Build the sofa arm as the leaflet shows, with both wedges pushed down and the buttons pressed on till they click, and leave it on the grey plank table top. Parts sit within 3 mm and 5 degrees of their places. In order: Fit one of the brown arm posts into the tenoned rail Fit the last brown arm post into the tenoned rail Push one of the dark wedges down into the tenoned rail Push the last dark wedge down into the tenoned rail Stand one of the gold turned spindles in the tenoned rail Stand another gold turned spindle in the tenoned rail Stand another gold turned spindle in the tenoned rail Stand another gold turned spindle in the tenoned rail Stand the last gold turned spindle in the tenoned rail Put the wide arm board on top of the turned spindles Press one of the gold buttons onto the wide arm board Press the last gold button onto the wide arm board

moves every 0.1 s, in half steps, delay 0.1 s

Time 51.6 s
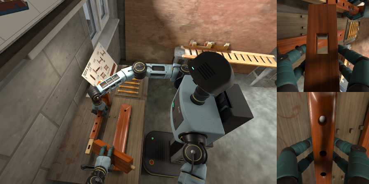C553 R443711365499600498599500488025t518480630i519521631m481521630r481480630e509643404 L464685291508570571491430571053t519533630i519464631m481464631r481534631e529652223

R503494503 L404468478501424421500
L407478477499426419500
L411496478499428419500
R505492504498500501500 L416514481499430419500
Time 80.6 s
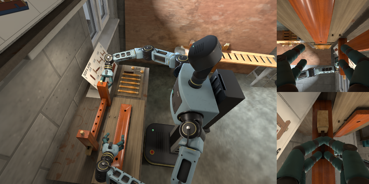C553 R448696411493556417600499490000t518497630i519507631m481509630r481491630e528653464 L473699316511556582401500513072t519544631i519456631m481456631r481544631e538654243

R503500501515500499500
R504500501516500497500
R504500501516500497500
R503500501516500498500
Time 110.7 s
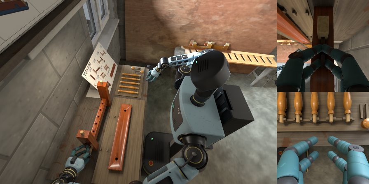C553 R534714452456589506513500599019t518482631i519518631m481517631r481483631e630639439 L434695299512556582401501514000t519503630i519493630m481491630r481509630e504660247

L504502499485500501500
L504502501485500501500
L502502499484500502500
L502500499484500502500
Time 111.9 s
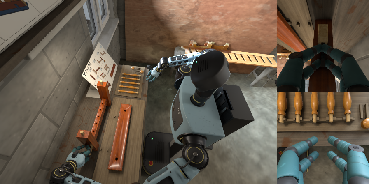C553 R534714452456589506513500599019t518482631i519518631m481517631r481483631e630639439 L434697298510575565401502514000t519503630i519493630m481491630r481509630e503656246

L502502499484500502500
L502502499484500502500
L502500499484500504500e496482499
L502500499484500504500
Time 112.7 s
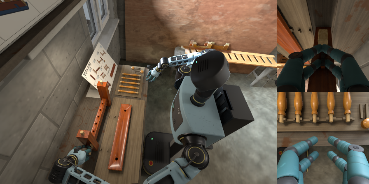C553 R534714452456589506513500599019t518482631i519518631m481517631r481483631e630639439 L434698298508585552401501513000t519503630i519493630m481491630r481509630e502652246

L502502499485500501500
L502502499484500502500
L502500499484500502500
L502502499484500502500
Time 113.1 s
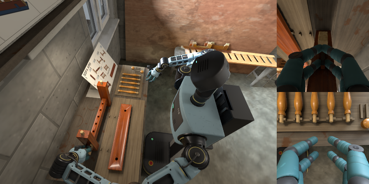C553 R534714452456589506513500599019t518482631i519518631m481517631r481483631e630639439 L434698298508589544401502513000t519503630i519493630m481491630r481509630e502651247

L503502501484500502500
L503502501484500504500
L503502501484500504500
L503504501484502504500
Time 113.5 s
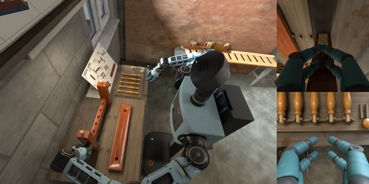C553 R534714452456589506513500599019t518482631i519518631m481517631r481483631e630639439 L434699298506593535401502513000t519503630i519493630m481491630r481509630e501649248

L503504501484500502500
L503504501484500502500
L503504501484500502500
L503504501484500502500
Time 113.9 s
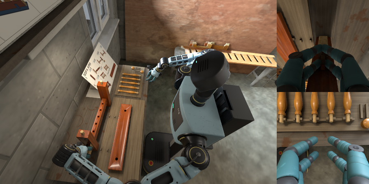C553 R534714452456589506513500599019t518482631i519518631m481517631r481483631e630639439 L434700298506596527401502513000t519503630i519493630m481491630r481509630e500648249

L503506501484500502500
L503508501484500502500
L501508502484500504500
L501506502486500503500
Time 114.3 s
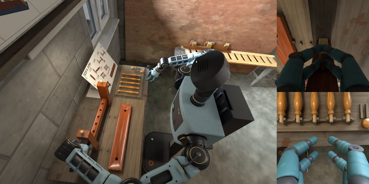C553 R534714452456589506513500599019t518482631i519518631m481517631r481483631e630639439 L434701298505598519401502513000t519503630i519493630m481491630r481509630e499647251

L501506504486500503500
L503504501490500502500
hold
hold
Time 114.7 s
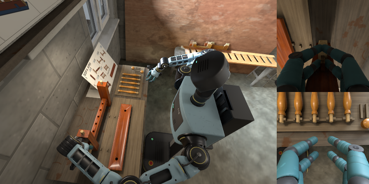C553 R534714452456589506513500599019t518482631i519518631m481517631r481483631e630639439 L434702298504599513401502513000t519503630i519493630m481491630r481509630e498647253

hold
hold
L503502501
L503504501
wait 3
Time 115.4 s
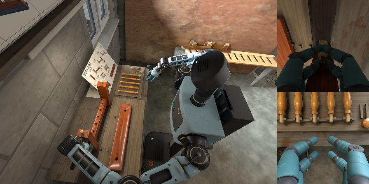C553 R534714452456589506513500599019t518482631i519518631m481517631r481483631e630639439 L434702298504599513401502513000t519503630i519493630m481491630r481509630e498647253

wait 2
Lt500485491i500524485m500525486r500475486
Lt500497496i500510493m500512494r500488494
Lt500510501i500494500m500497500r500503500
Lt500514501i500489501m500492501r500508501
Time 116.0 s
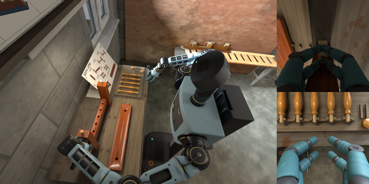C553 R534714452456589506513500599019t518482631i519518631m481517631r481483631e630639439 L434702298504599513401502513000t519504630i519493630m481490630r481510630e498647253

L502500499m500491501r500509501
hold
Lt500502500m500497500r500503500
Lm500500499r500499500
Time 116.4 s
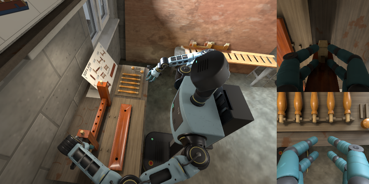C553 R534714452456590506513500599019t518482631i519518631m481517631r481483631e630639439 L434702299504599512401502513017t519517631i519484631m481482631r481518631e498647253

L500492489m500501500r500499500
L496482478
L494462466
L492438460
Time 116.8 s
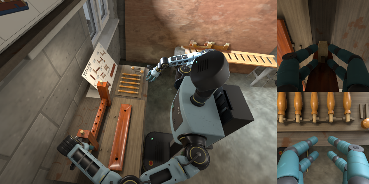C553 R534714452456589506513500599019t518482631i519518631m481517631r481483631e630639439 L434701297504599512401502513019t519518631i519483631m481482631r481518631e499646252

L497408467
L505382479
L519370489
L531366493
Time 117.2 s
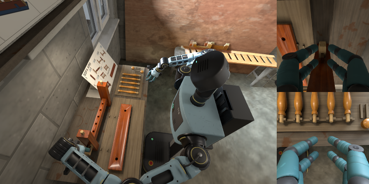C553 R534714452456590506513500599019t518482631i519518631m481517631r481483631e630639439 L433686292503599512401502513019t519518631i519483631m481482631r481518631e499640250

L547376494499500498500
L559394491
L565414491
L565432491
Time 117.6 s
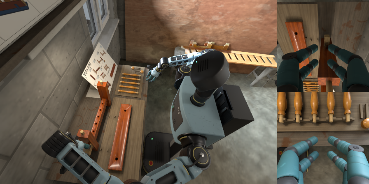C553 R534714452456589506513500599019t518482631i519518631m481517631r481483631e630639439 L440667291503599512401502512019t519518631i519483631m481482631r481518631e502633246

L555448493
L545460494e519480476
L530474495
hold
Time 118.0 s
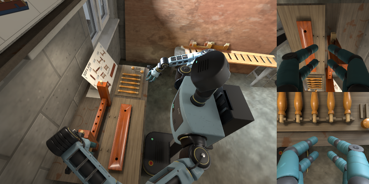C553 R534714452456589506513500599019t518482631i519518631m481517631r481483631e630639439 L448659290503599512401502512019t519518631i519483631m481482631r481518631e505630241

hold
hold
hold
B499500500
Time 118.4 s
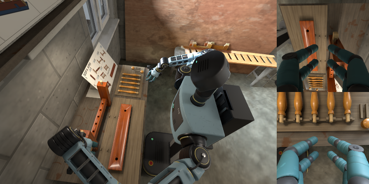C553 R534714452456590506513500599019t518482631i519518631m481517631r481483631e630639439 L450658290504599512401502513019t519518631i519483631m481482631r481518631e506630241

B491500500
B482500500
B479500500
B487499500
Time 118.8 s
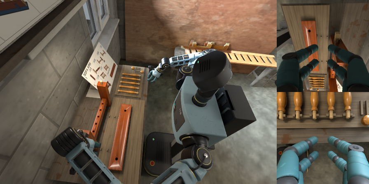C553 R540714451456589506513500599019t518482631i519518631m481517631r481483631e636639438 L456658289504599512401502513019t519518631i519483631m481482631r481518631e511630240

B495496501
B499491502
B499484505
B498476507
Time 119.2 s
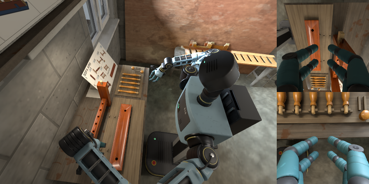C553 R540714454456590506512500599019t518482631i519518631m481517631r481483631e637639442 L457658291504599512401503512019t519518631i519483631m481482631r481518631e514630243

B497469509
B496462510
B495456512
B494451514
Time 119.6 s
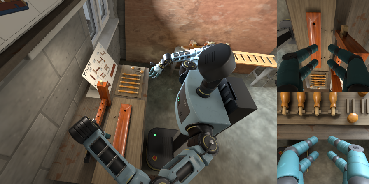C553 R541713468455589504509500600019t518482631i519518631m481517631r481483631e637639458 L463658302503599513400502509019t519518631i519483631m481482631r481518631e520630256

B494446516
B494441517
B493437518
B493435519
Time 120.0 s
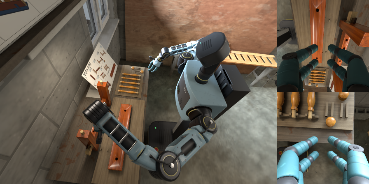C553 R540713489455589502504500600019t518482631i519518631m481517631r481483631e637639485 L470658320503599513400503504019t519518631i519483631m481482631r481518631e530630277

B493432519
B493431520
B492430520
B493430520
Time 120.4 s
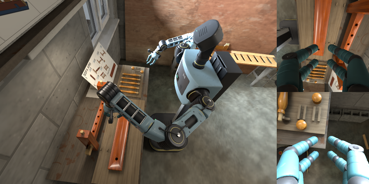C553 R537714514455590499498500600019t518482631i519518631m481517631r481483631e634639515 L477658342502599513400503498019t519518631i519483631m481482631r481518631e540630301

B493431519
B493433519
B493436519
B493439518
